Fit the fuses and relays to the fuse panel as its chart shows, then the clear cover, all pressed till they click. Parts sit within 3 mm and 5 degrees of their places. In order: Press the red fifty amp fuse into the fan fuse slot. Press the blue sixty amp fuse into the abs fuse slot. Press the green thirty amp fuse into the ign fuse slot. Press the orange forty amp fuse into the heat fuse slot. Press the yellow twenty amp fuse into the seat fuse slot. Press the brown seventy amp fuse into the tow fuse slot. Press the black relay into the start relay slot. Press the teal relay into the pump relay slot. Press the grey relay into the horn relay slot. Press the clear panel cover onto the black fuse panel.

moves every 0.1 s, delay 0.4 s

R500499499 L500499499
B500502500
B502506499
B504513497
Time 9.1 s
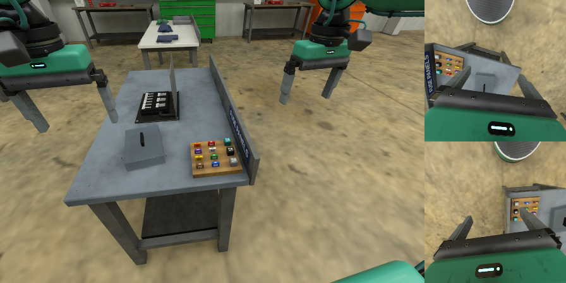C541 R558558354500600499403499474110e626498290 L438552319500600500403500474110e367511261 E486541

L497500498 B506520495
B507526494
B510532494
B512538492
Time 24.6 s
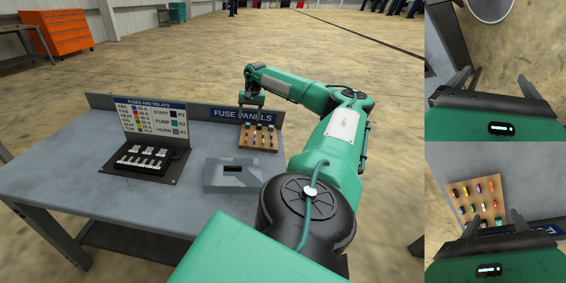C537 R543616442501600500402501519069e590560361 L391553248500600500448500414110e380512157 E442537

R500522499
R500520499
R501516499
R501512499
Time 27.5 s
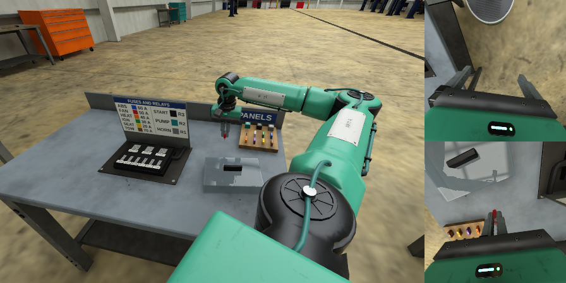C537 R512615406501600501402501519008e593560359 L391553248500600500448500414110e380512157 E442537

R445499481
R444499488
R443499495
R442499500e444499520 Le499501501
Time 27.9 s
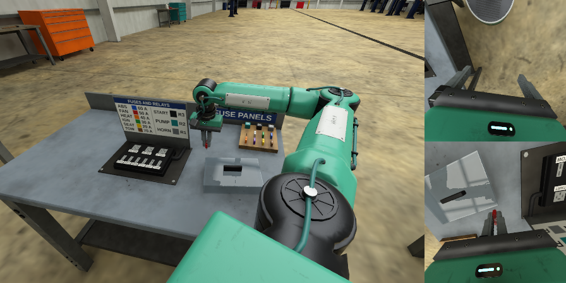C537 R492616391501600500402501519008e584561365 L391553248500600500448500414110e380512157 E442537

R441498503
R442497504
R443499504
R442499504
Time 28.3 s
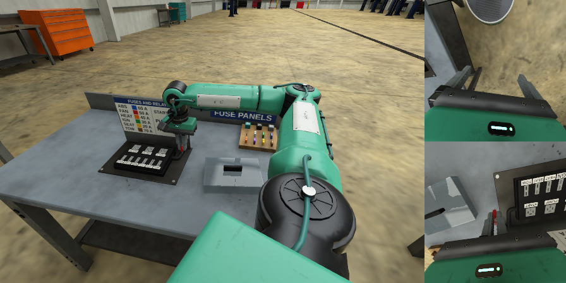C537 R469616386501600500402501519008e565562375 L391553248500600500448500414110e381512157 E442537

R442498504
R442498504e439498499
R443500505
R444501505
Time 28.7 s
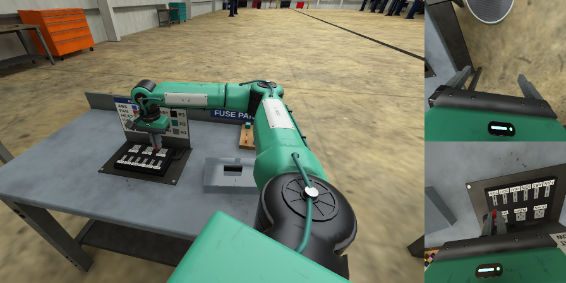C537 R445616388501600500402501519008e541562380 L392553248500600500448500414110e381512157 E442537

R452504504
R463507503
R480511502
R494513501
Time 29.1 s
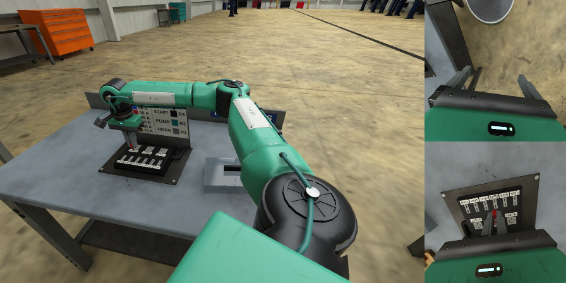C537 R423616389501600500402501519008e516561380 L392553248500600500448500414110e381512157 E442537

R501512500
R502508499
R501504499
hold
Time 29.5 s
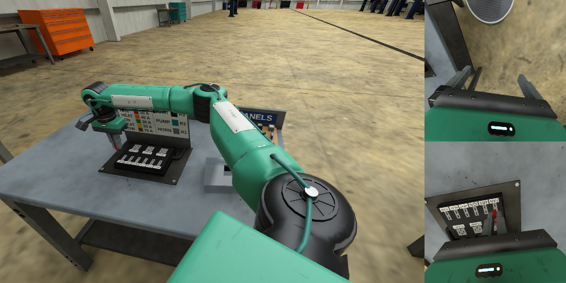C537 R407620391501600500402501519008e500562376 L392553248500600500448500414110e381512157 E442537

hold
hold
hold
hold
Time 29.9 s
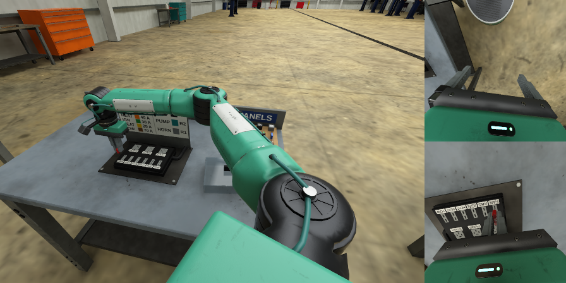C537 R407624391501600500402501519008e500564376 L392553248500600500448500414110e381512157 E442537

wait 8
R502504501
R503508502
R503511502
R502511501
R501509500
R501506499
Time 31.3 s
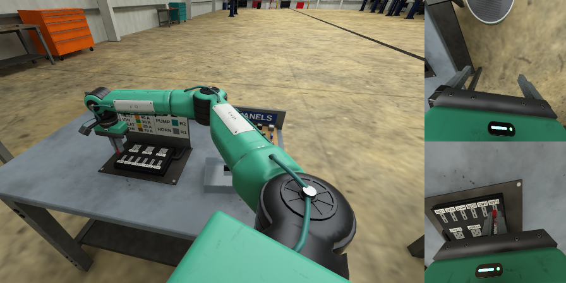C537 R408625391501600500402501519008e500565376 L392553248500600501448500414110e381512157 E442537

R501506499
R501509499
R501511499
R502512499
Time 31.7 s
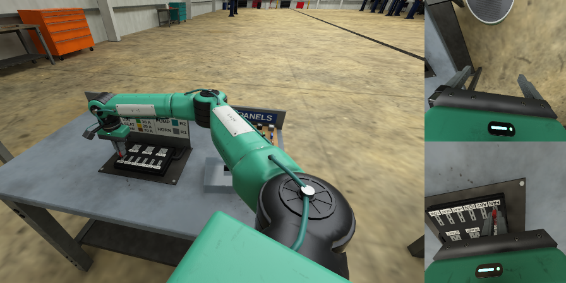C537 R408629392501600500402501519008e500567376 L392553248500600500448500414110e381512157 E442537

R502513500
R502516500
R502514500
hold
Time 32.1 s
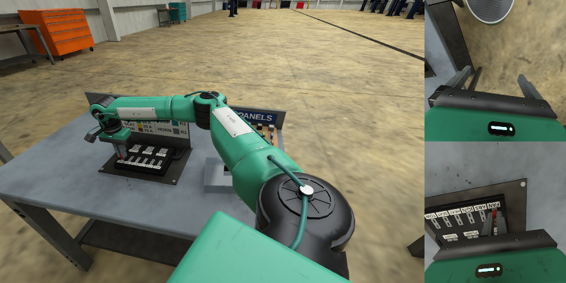C537 R408632392500600500402500519008e500568376 L392553248500600501448500414110e381512157 E442537

hold
R502507500
R502500500500500499511
R502499500
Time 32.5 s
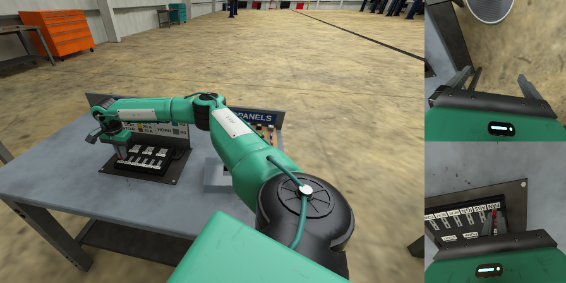C537 R407633393500600500402500519008e499569376 L391553248500600501448501414110e380512158 E442537

hold
hold
R501494498
R501484498
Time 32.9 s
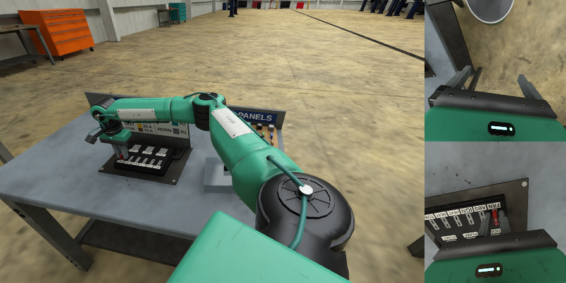C537 R408634392501600500402501519019e500569375 L391553248500600500448500414110e381512157 E442537

R506473498
R523471497
R542476496
R555484495e552490511
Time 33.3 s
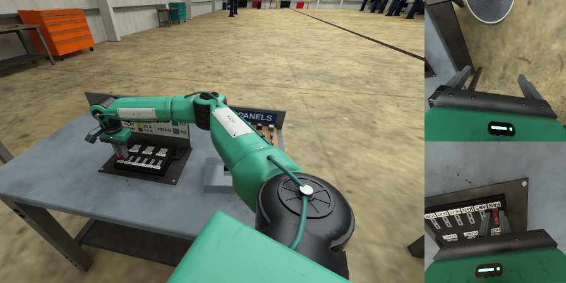C537 R408632392501600500402501519019e500569376 L392553248500600501448500414110e381512157 E442537

R557492494 Le499500502
R558497493e555499504 Le499498502
R557499493e554501501
R558501493
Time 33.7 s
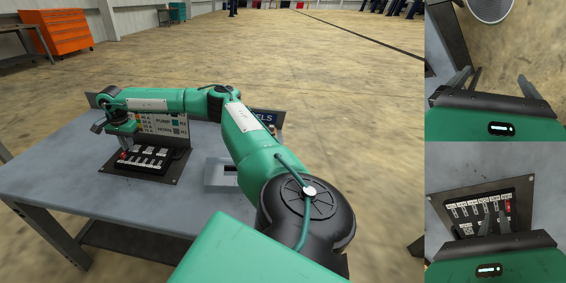C537 R420622391500600500402500519019e510564378 L392553248500600501448501414110e381512157 E442537

R557499493
R558499493
R558500494
R558499495
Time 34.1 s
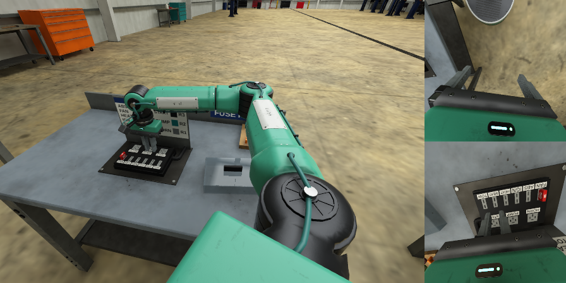C537 R443621389500600501402500519019e533562381 L392553248500600500448500414110e381512157 E442537

R557499496499500500503
R557500499
R557500503
R556499509
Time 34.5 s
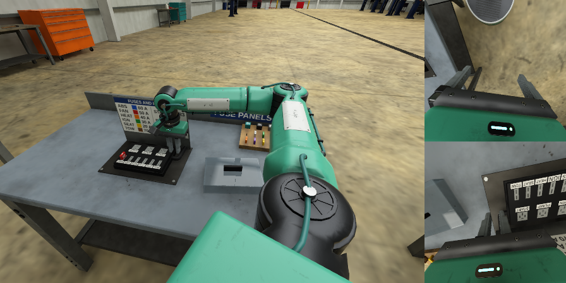C537 R467621388500600500402500519019e557562377 L392553248500600500448500414110e381512157 E442537

R555498513
R554499518
R551499522500500499503
R549499526e524500480
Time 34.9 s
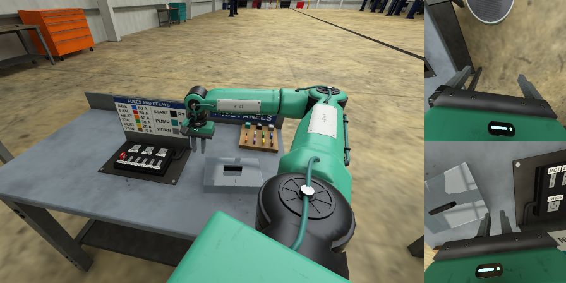C537 R490621389500600500402500519022e579561368 L391553248500600500448500414110e381512157 E442537

R549499528e521501482
R548499529501500500500e517502484
R549499530
R548500529
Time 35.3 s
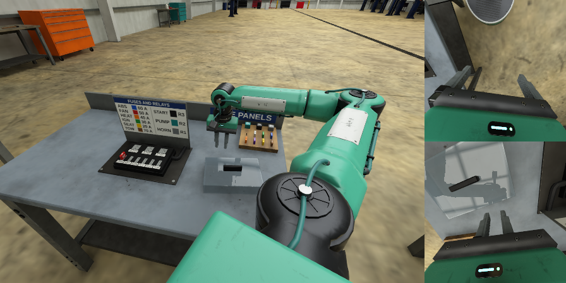C537 R512620398500600499402500519025e595559358 L391553248500600500448500414110e380512157 E442537

R548498530
R548498530
R548499530e503502497
R549500530e501503499
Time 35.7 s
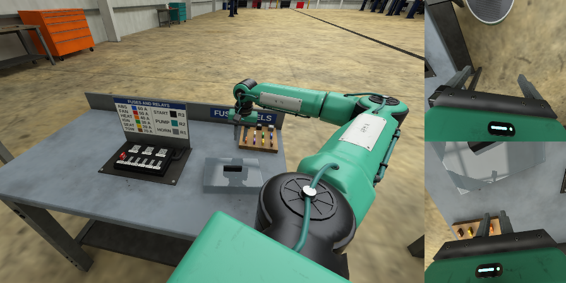C537 R532621410500600500402500519025e602560350 L391553248500600500448500414110e380512157 E442537

R548501530e499502501
R547504528e496501505
R544508527e493500508
R531514519e493502509
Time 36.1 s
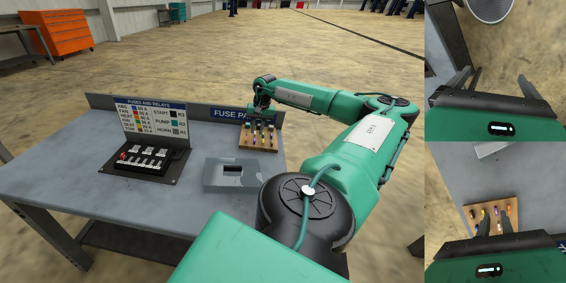C537 R552621424500600500402500519025e605559347 L391553248500600500448500414110e380512157 E442537

R516517510
R506512503
hold
hold
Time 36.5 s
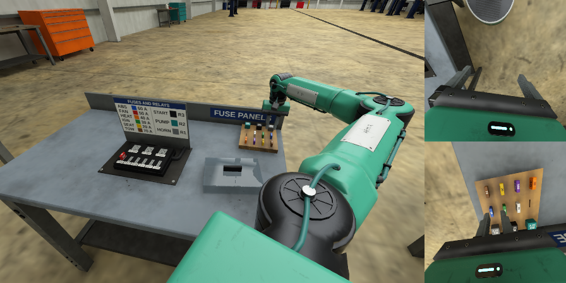C537 R570624436500600500402500519025e604559348 L391553248500600500448500414110e380512157 E442537

hold
hold
hold
R499499499
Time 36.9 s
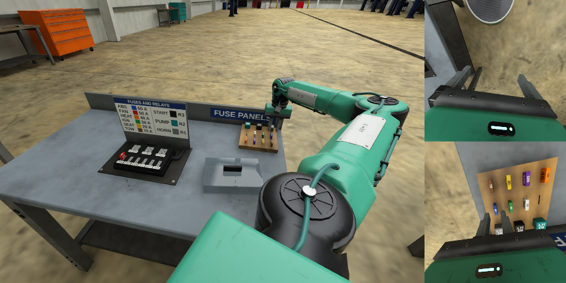C537 R573628438500600500402500519025e603560350 L391553248500600500448500414110e380512157 E442537

R498499498
hold
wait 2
R501506499
R501513498
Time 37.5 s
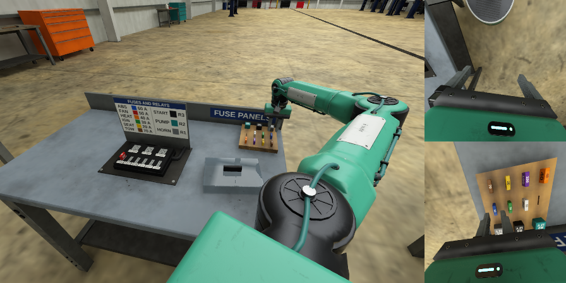C537 R573628437500600500402500519025e603560350 L391553248500600500448500414110e380512157 E442537

R501516498
R501514499
R500511499
R500508498
R500504498
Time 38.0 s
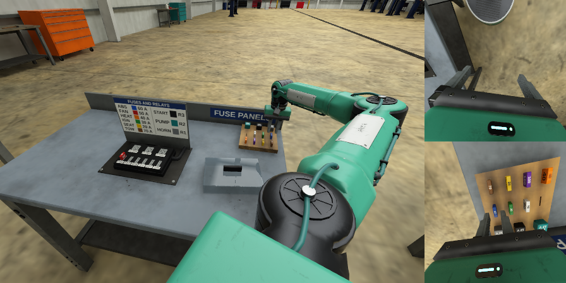C537 R573631437500600500402500519025e603560350 L391553248500600500448500414110e380512157 E442537

hold
hold
R501498499500500500476
hold
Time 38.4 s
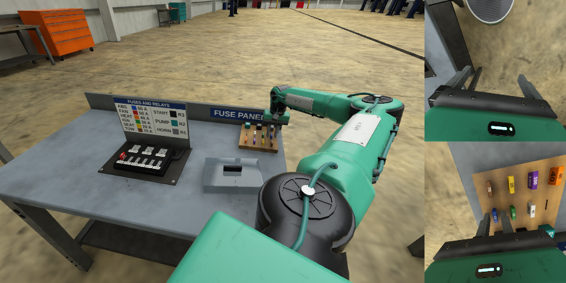C537 R573637437500600500402500519025e602560351 L391553248500600500448500414110e380512157 E442537

hold
hold
hold
hold
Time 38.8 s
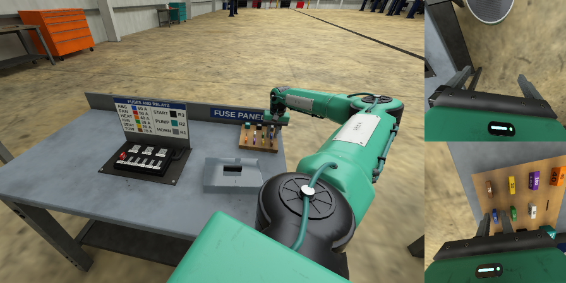C537 R573637437500600500402500519021e602560351 L391553248500600500448500414110e380512157 E442537

R500484498
R498469497
R488459490e506500494
R475459482e506501493
R463468475e505499494
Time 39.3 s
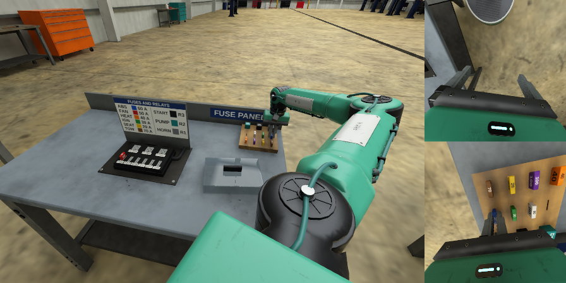C537 R573637437500600500402500519008e602560351 L391553248500600500448500414110e380512157 E442537

R456481471e502499498
R452491468
R450495467
R451498467
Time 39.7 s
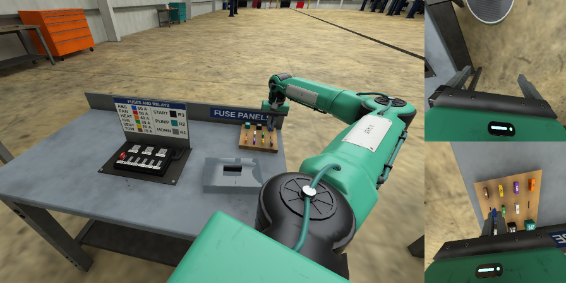C537 R566621433500600500402500519008e605559348 L391553248500600500448500414110e380512157 E442537

R450499467e493504509
R450499467
R450499467
R451499467
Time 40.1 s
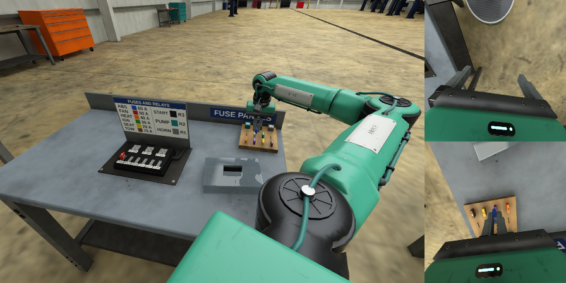C537 R546618420501600500402501519008e606559347 L391553248500600500448500414110e380512157 E442537

R451499467
R451499468
R450499470
R448499474
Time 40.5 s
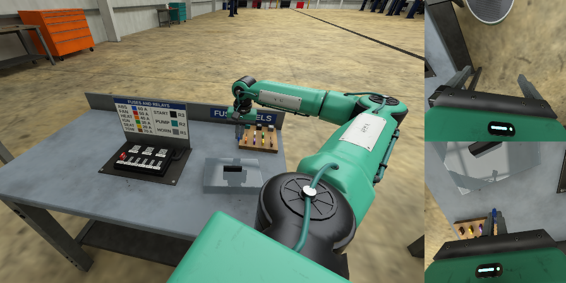C537 R526618406501600500402501519008e602560351 L391553248500600500448500414110e380512157 E442537

R446499478
R445498483
R443498487
R443499493
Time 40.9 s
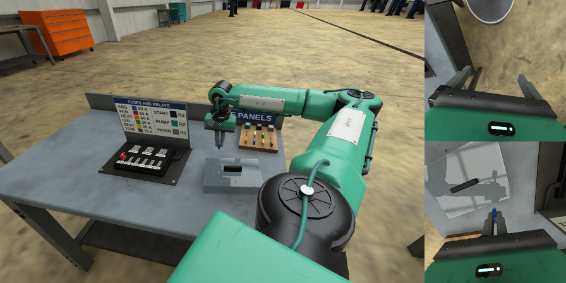C537 R505618394501600500402501519008e594559359 L391553248500600500448500414110e380512157 E442537

R442499498
R442498502e444502521
R442498503e442499518
R442498504
